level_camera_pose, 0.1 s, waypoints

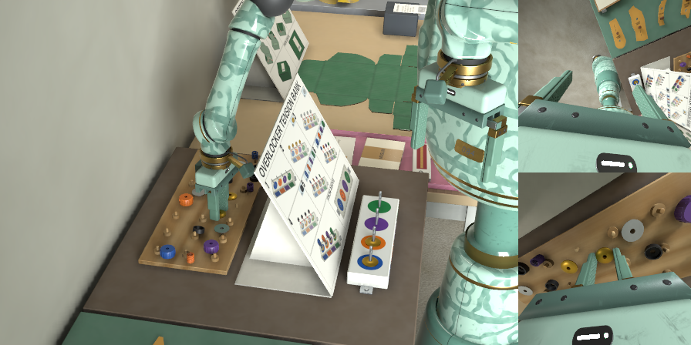R -92 1057 1542, 1 100 0, -42 1 -91, 31. L 264 613 1025, 0 100 0, -66 0 75, 110. Base. Camera 1080, 0 53 85, 100 1 0
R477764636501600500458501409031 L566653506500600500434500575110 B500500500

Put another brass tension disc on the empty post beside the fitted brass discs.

R477764636500600500457500410022 B500500501
